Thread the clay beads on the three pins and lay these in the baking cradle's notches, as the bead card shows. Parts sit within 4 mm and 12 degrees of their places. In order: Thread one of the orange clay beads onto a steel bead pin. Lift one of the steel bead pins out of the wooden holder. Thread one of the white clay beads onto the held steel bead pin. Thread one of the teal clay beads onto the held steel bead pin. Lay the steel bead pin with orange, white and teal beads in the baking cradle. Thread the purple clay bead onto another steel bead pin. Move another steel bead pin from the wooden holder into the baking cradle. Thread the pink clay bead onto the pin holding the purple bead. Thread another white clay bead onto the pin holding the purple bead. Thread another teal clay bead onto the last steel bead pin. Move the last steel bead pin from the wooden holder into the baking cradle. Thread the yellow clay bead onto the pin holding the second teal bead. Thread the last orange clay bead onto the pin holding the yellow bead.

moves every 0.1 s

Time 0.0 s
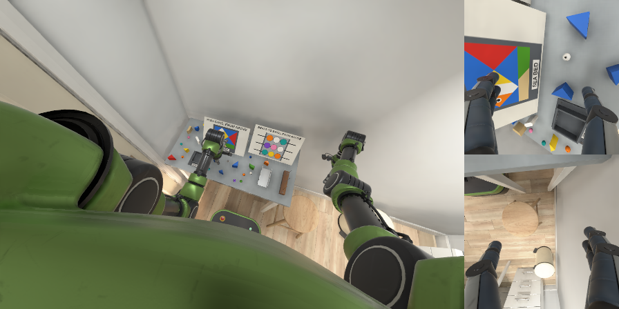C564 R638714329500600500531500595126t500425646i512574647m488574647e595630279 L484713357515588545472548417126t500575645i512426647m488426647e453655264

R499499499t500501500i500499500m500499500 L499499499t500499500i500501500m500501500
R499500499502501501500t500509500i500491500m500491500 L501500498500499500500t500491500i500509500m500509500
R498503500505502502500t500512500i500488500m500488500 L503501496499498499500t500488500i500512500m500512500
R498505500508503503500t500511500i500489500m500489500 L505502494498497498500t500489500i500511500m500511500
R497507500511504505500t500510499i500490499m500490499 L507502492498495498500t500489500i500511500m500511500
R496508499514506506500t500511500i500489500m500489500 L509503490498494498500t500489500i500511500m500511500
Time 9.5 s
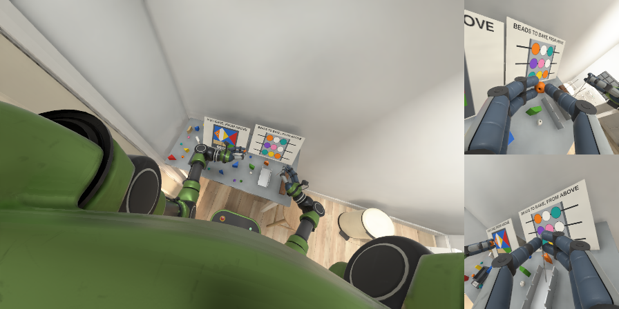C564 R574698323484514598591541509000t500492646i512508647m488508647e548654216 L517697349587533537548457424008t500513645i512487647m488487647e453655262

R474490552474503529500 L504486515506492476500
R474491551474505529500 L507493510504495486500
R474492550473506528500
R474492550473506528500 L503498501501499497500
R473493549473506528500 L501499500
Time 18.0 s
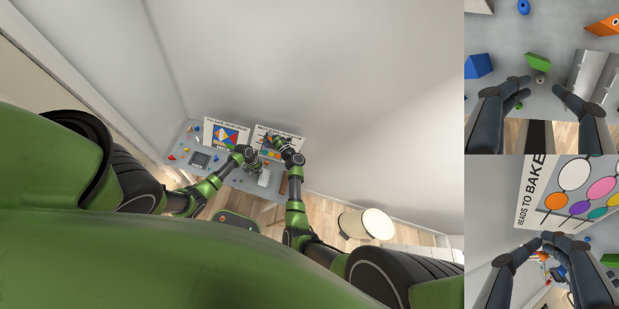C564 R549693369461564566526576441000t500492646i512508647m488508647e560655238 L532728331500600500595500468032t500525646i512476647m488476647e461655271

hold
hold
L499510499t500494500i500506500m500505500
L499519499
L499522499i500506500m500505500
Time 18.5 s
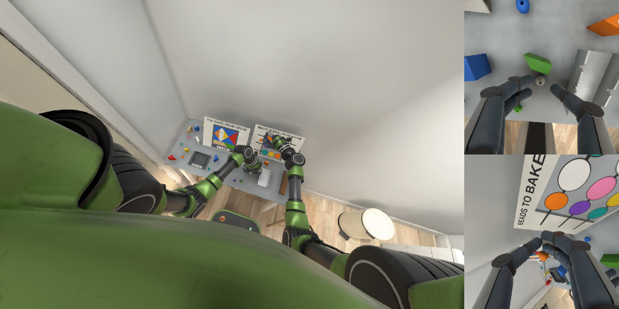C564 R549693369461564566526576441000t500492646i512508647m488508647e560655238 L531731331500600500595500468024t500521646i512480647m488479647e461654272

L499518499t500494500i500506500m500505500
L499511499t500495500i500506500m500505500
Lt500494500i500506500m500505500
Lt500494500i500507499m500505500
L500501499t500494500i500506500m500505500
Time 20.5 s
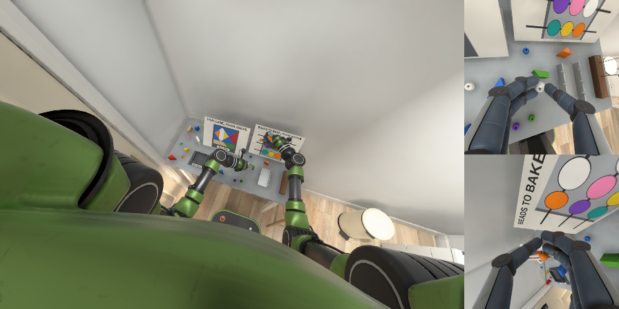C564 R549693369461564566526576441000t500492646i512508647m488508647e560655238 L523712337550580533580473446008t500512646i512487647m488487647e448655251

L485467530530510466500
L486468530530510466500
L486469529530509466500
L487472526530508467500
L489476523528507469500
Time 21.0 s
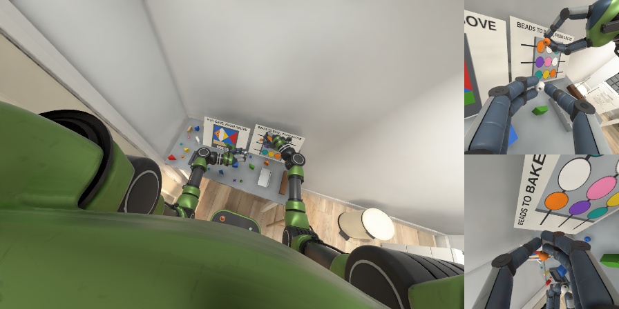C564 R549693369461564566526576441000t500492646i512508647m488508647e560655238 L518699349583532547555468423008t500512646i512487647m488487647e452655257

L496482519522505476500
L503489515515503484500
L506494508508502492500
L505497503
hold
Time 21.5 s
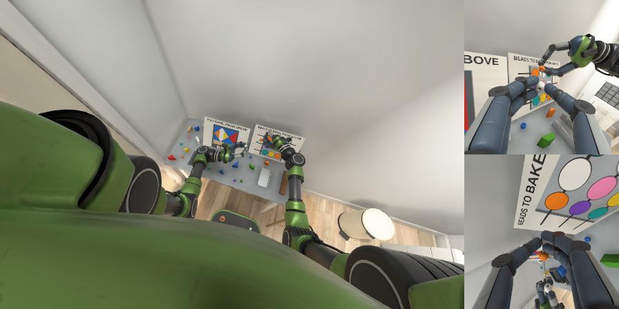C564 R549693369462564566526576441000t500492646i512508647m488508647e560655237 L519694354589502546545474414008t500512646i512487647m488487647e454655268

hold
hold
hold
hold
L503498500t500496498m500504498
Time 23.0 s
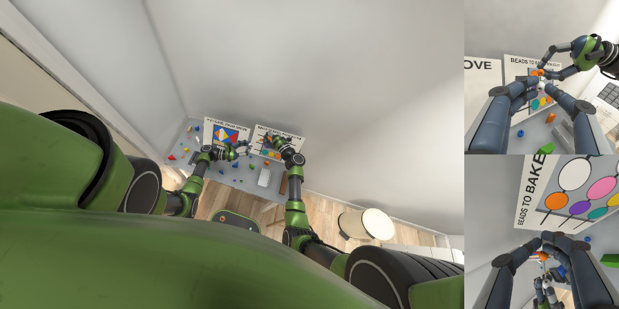C564 R549693369461564566526576441000t500492646i512508647m488508647e560655238 L524693356588504547547474415008t500513646i512488647m488488646e454655269

L502499500
hold
hold
hold
L505500502
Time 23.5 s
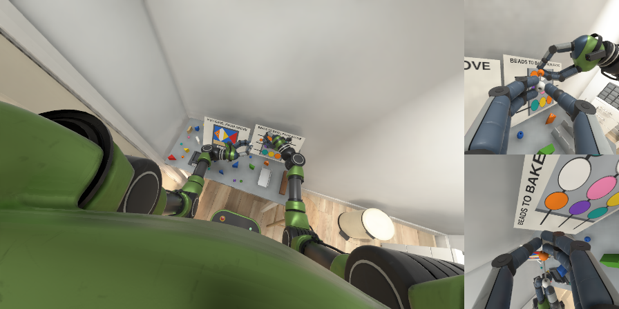C564 R549693369461564566526576441000t500492646i512508647m488508647e560655238 L525693357588504547547474415008t500513646i512488647m488488646e454655270

L511500505
L519500508
L524500511
L525501512
L523500511
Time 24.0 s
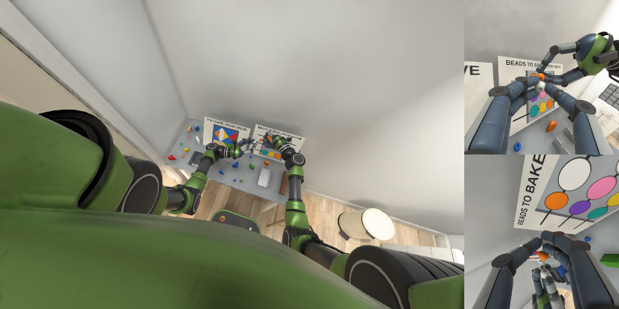C564 R549693369462564566526576441000t500492646i512508647m488508647e560655238 L532693361588504547547474415008t500513646i512488647m488488646e456654275

L518500508
L513500505
hold
L504499500
L501499499
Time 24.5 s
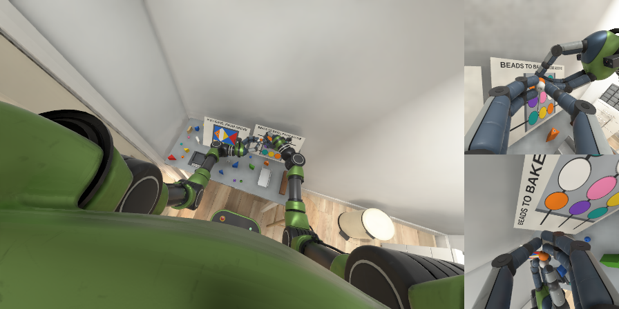C564 R549693369461564566526576441000t500492646i512508647m488508647e560655237 L537693363588504547547474415008t500513646i512488647m488488646e458654279

hold
hold
L500499499499500500500t500498499i500503499m500501499
Lt500501500i500501500m500501500
Lt500501500i500498500m500499500
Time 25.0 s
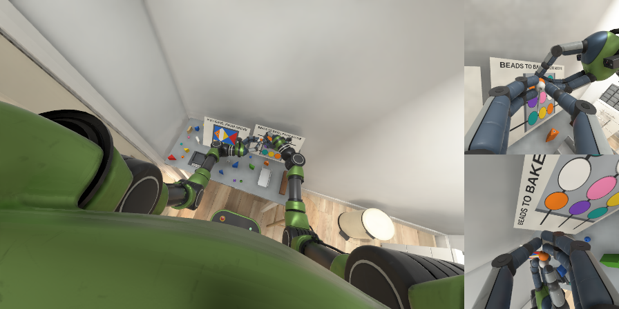C564 R549693369461564566526576441000t500492646i512508647m488508647e560655237 L537693363588504547547474416009t500514646i512487647m488487646e458654279

L500500499499500499500t500502500i500497500m500497500
Lt500503500i500496500m500496500
L499499499t500508500i500492500m500492500
L497499498501500501500t500510499i500490499m500491500
L493499496i500493499
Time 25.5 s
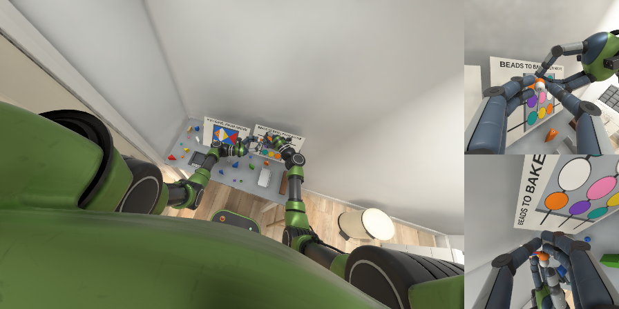C564 R549693369461564566526576441000t500492646i512508647m488508647e560655237 L537693363588504547546473416024t500521646i512480647m488480647e458654279

L487499492502500501500t500504500
L480498489
L470498484
R500500497500501500500 L461499480501501502500
R499506489501505500500 L455503480507504510500
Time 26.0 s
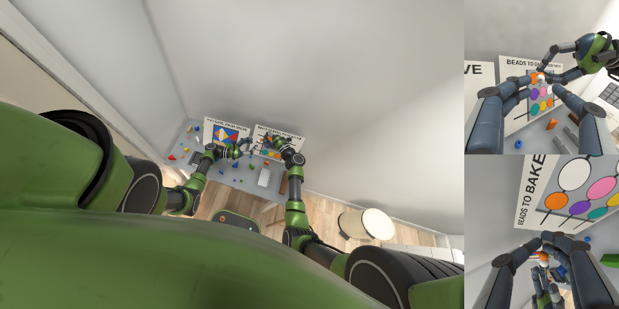C564 R549693369462564566526576441000t500492646i512508647m488508647e560655237 L528693359588505547547475415032t500525646i512476647m488476647e455655272

R497512479502510501500 L452509484515508519500
R495520467502516501500 L450517489521512527500
R495523460501519500500 L448523492524514532500
R497522460499518499500 L446528495524515535500
R498518467498515499500 L445530496524515536500
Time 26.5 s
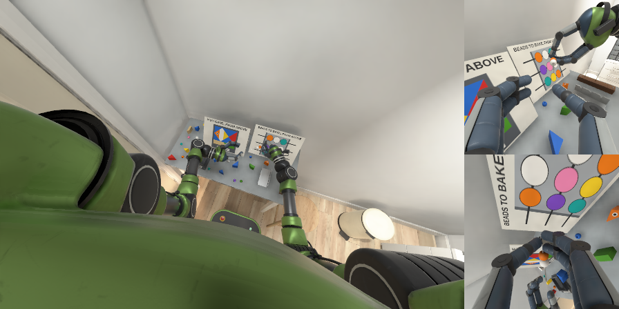C564 R548699358475563574514578438000t500492646i512508647m488508647e558655222 L508700354589525538535513407032t500525646i512476647m488476647e453655268

R499512478 L444530497524516536500
L443530498523517536500
L441528498522519537500
L439526498520520537500
L436521497517522538500
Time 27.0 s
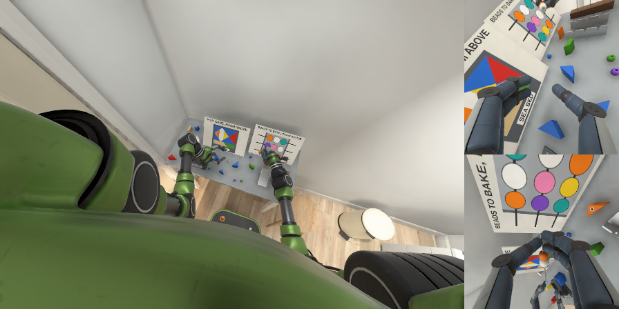C564 R548703352481564574509577436000t500492646i512508647m488508647e558655217 L485713352577556530496551414032t500525646i512476647m488476647e452655267

L435517496514523538500
L434513496510524538500
L434509496506525538500
L433506496502525538500
L434503496499525538500
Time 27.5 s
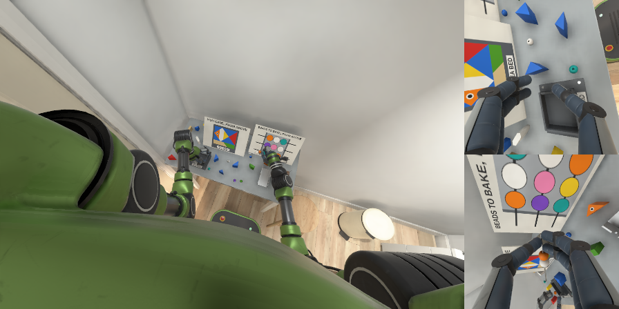C564 R548703352481564574509577436000t500492646i512508647m488508647e558655217 L460719351552583520449549430032t500525646i512476647m488476647e452655267

L435502495495524538500
L438502495493523537500
L447501495493520532500
L459500496494516526500
L475499498496510517500
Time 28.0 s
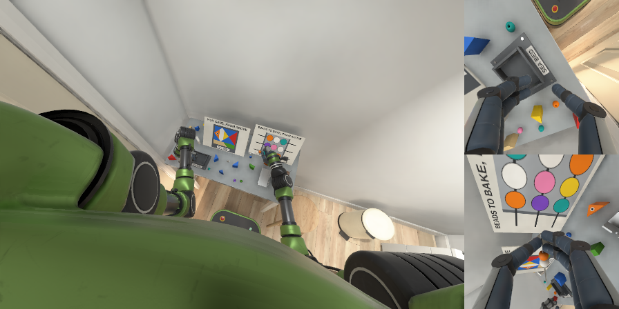C564 R548703352481564574509577436000t500492646i512508647m488508647e558655217 L433721348508600502413508451032t500525646i512476647m488476647e452655270

L488499499498506509500
hold
hold
hold
L500500499
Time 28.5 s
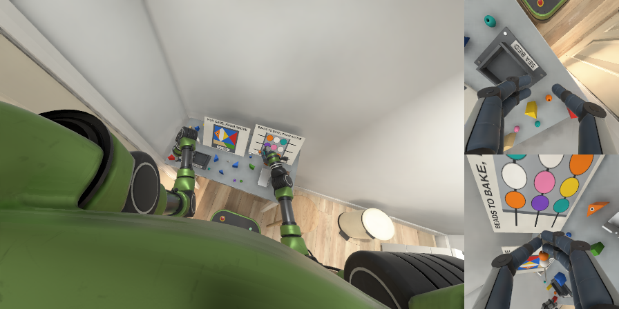C564 R548703352481564574509577436000t500492646i512508647m488508647e558655217 L430721348500600500410500456032t500525646i512476647m488476647e452655270

B500503498
B500511493
B499523485
B499534478
B499544472
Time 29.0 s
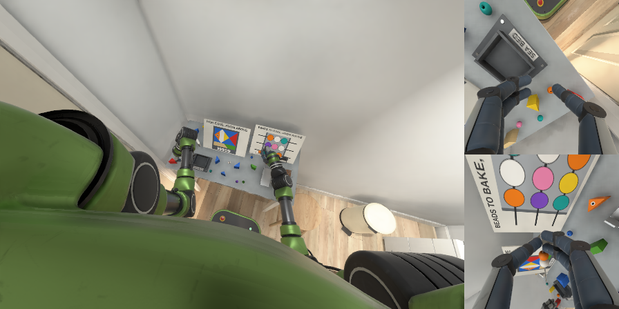C564 R547703353481564575509577436000t500492646i512508647m488508647e558655218 L428721348500600500410500456032t500525646i512476647m488476647e452655270

B500551468
B500556464
B500557463
B500556464
B500552467
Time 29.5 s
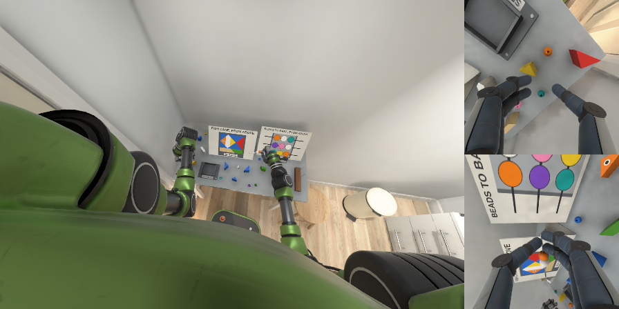C564 R549703352482564574509577436000t500492646i512508647m488508647e561655217 L430721348500600500410500456032t500525646i512476647m488476647e456655269

B500545470
B499537476
B499527483
B500515490
hold
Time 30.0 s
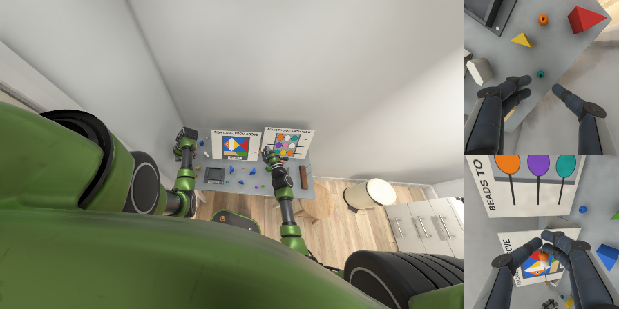C564 R550703352482564574509577436000t500492646i512508647m488508647e560655216 L431722347501600500410500456032t500525646i512476647m488476647e455655269

hold
hold
hold
hold
hold
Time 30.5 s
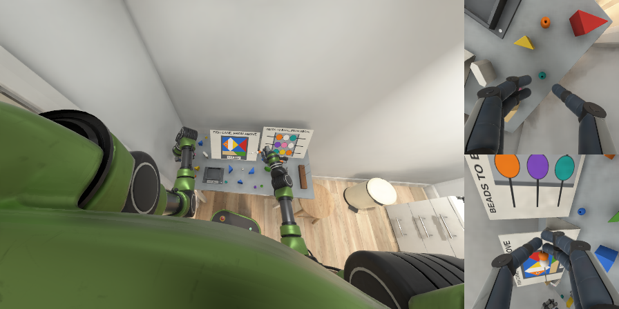C564 R548703352481564574509577436000t500492646i512508647m488508647e557655217 L430721348500600500410500456032t500525646i512476647m488476647e452655270

hold
L500499499
hold
hold
hold
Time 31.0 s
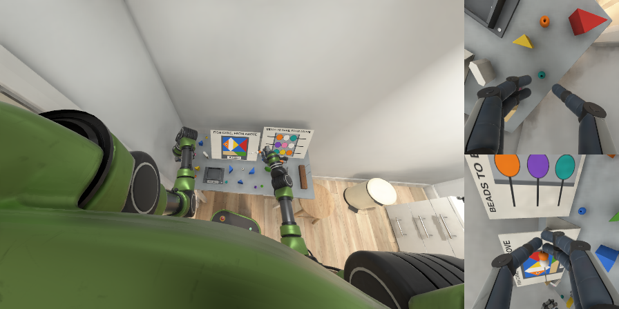C564 R548703352481564574509577436000t500492646i512508647m488508647e557655217 L430721348500600500410500456032t500525646i512476647m488476647e452655270

hold
hold
L499508499
L498516499
L497520499
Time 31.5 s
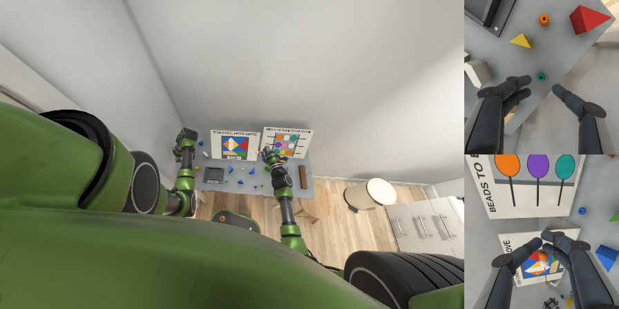C564 R548703352481564574509577436000t500492646i512508647m488508647e558655217 L429724348500600500410500456032t500525646i512476647m488476647e452655270

L497519500
L498513499
hold
hold
hold
hold
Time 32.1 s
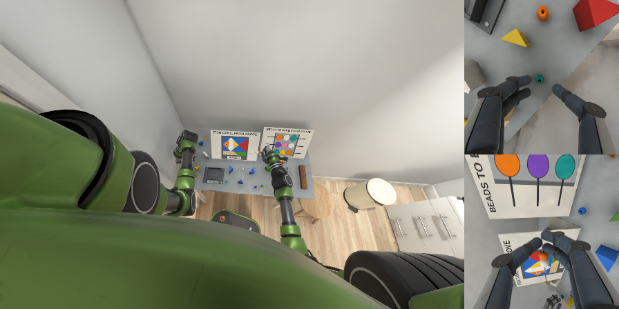C564 R548703352481564574509577436000t500492646i512508647m488508647e558655217 L429729348500600500410500456032t500525646i512476647m488476647e452655271

hold
hold
L501510499t500495500i500505500m500505500
L502519499
L502522499t500495500i500505500m500505500
L501518499t500495500i500505500m500505500
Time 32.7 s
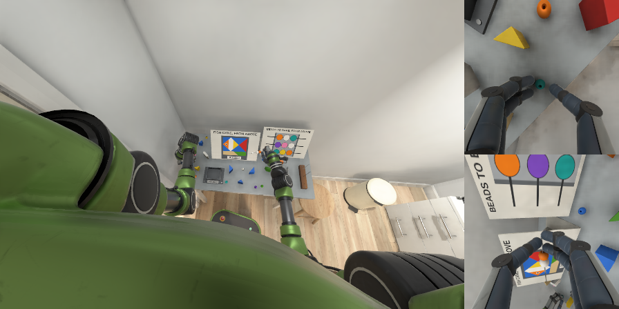C564 R548703352481564574509577436000t500492646i512508647m488508647e558655217 L429734348500600500410500456022t500520646i512481647m488481647e452655273

L500511499t500495500i500505500m500505500
Lt500495500i500505500m500505500
Lt500495500i500505500m500505500
Lt500495500i500505500m500505500
Lt500495500i500505500m500505500
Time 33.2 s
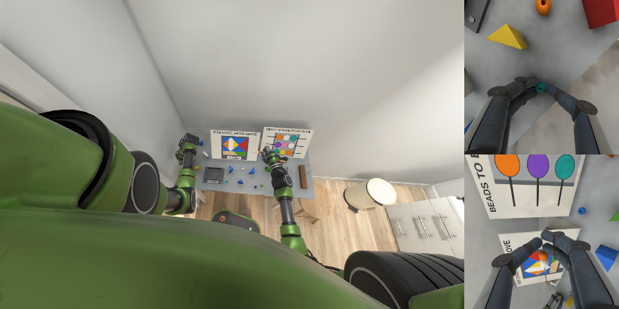C564 R548703353481564574509577436000t500492646i512508647m488508647e558655217 L429736348500600500410500456009t500514646i512488647m488488647e452655274

Lt500499500i500501500m500501500
Lt500496498i500502499m500503499
hold
Lt500494498i500504499m500504499
Lm500503499
R500499502500498500500 L502494499502500498500
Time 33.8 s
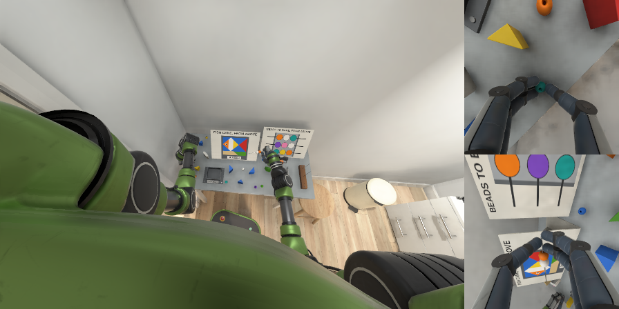C564 R548703352481564574509577436000t500492646i512508647m488508647e558655217 L429736348500600500410500456008t500514645i512488647m488489647e452655274

R500500507500493501500 L506481499504501495500
R499499511500490502500 L516467498507502488500
R498499510500488502500 L532458496512505480500
R497500506499490501500 L546459495515506474500
L556463493518507470500
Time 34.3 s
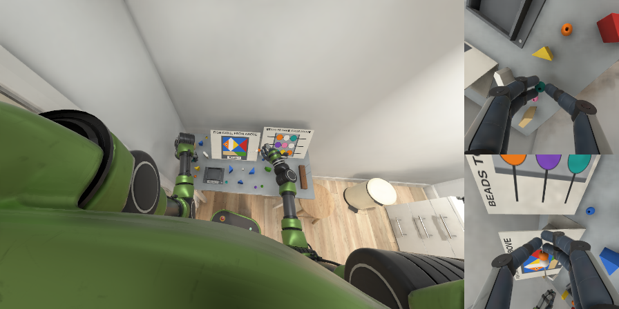C564 R547703356471564571516577438000t500492646i512508647m488508647e557655222 L440723347523597513411526462008t500513645i512488647m488488647e453655263

L562469494518508469500
L566474494518508468500
L568478494518508468500
L569480494518508468500
L569481494518507468500
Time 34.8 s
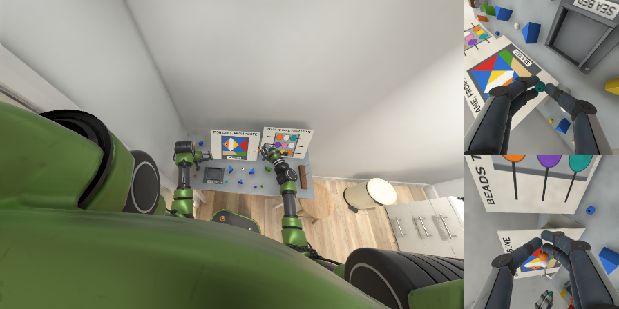C564 R547703356470564571517576438000t500492646i512508647m488508647e558655224 L468713346562572530429568483008t500513645i512488647m488488647e455654248

R500499499 L569481494518507469500
L569482494518507469500
L569483495518507468500
L569485496518507468500
L569486498518506469500
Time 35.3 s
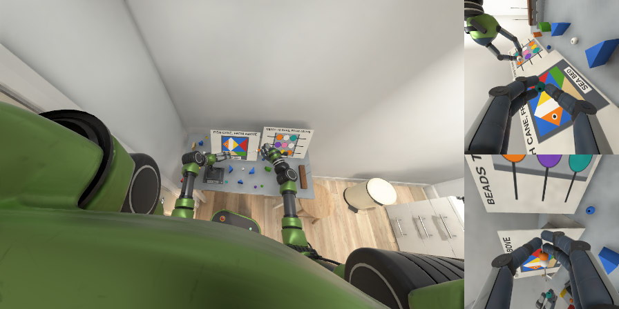C564 R547703356470564571517576438000t500492646i512508647m488508647e557655224 L498705345588531535464593510008t500513645i512488647m488488647e453653240

L563489500515505473500
L552494503511503480500
L536497504506502487500
L520499503
L509500501t500496499i500505498
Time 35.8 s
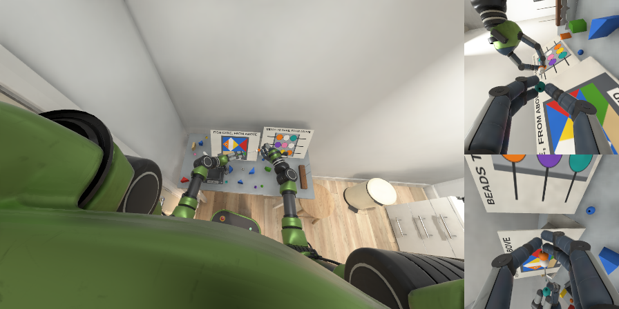C564 R547703356470564571517576438000t500492646i512508647m488508647e557655224 L515702346594506534486596522008t500513645i512488647m488488647e450653243

hold
hold
hold
hold
hold
L504501500501500499500
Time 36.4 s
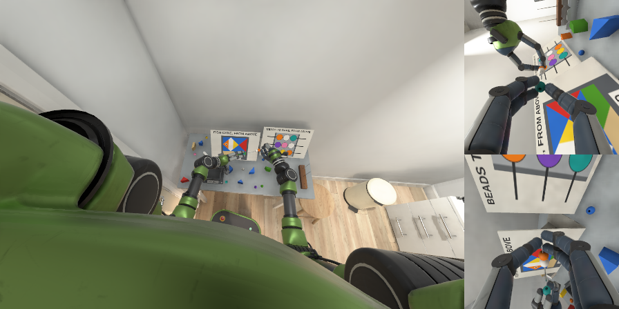C564 R547703356470564571517576438000t500492646i512508647m488508647e557655224 L515702347594506534486597522008t500513646i512488647m488488647e450654244

L507501502
L509502503
L509501503500500499500
L509501502
L509500502
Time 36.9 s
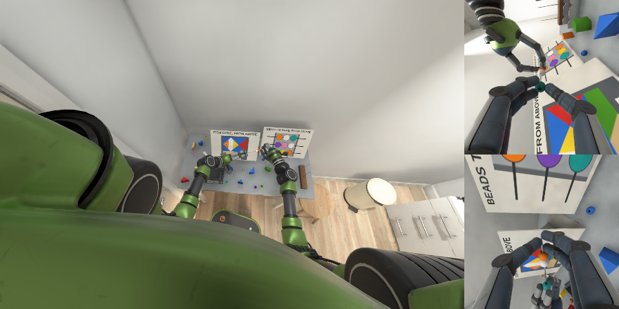C564 R547703356470564571517576438000t500492646i512508647m488508647e557655224 L518703348594504533488597523008t500513646i512488647m488488647e449654246

L508500502
L508500502
hold
hold
hold
hold
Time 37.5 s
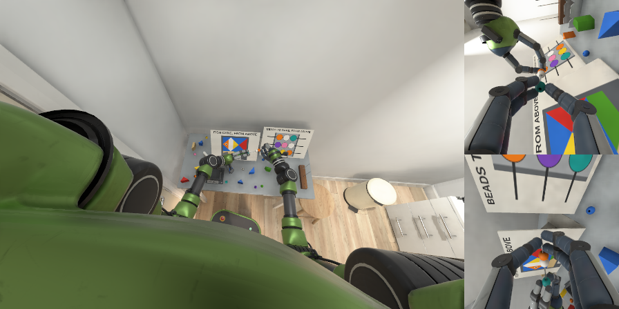C564 R547703356470564571517576438000t500492646i512508647m488508647e557655224 L521703349594504533488597523008t500513646i512488647m488488647e449654248

L504500500
L509500502
L514500504
L517500505
L517500505
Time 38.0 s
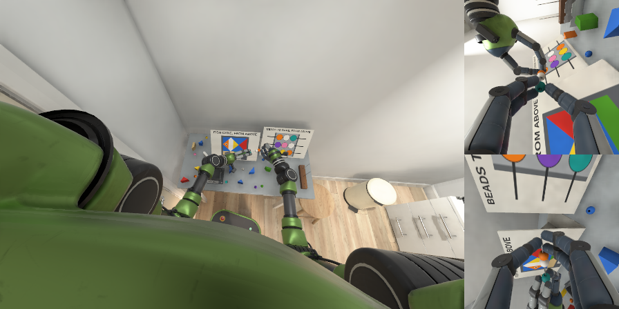C564 R547703356470564571517576438000t500492646i512508647m488508647e557655224 L525703350594504533488597523008t500513646i512488647m488488647e449655250

L516500504
L513500503
L509500502
L505500501
hold
